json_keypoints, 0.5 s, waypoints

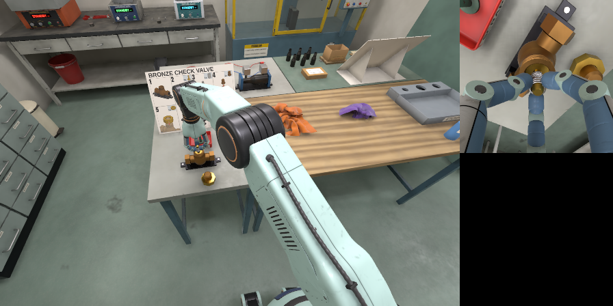R 600 280 916, -1 0 -100, -99 -13 1, 13, tips 0 -13 146, 13 7 146, -13 7 147. Camera 48 202 1534, 63 -7 -77, -11 -99 0
{"arm": {"points": [600.9, 279.9, 1035.8, 616.0, 281.7, 915.6, 583.4, 277.4, 916.0], "thumb": [0.0, -13.1, 146.3], "index": [13.2, 7.3, 146.3], "middle": [-13.3, 7.4, 146.5]}}

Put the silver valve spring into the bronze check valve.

{"arm": {"points": [600.9, 280.0, 1026.9, 610.0, 281.0, 906.8, 589.8, 278.3, 907.0], "thumb": [0.0, -6.0, 142.9], "index": [3.0, 1.5, 141.0], "middle": [-3.0, 1.7, 141.2]}}
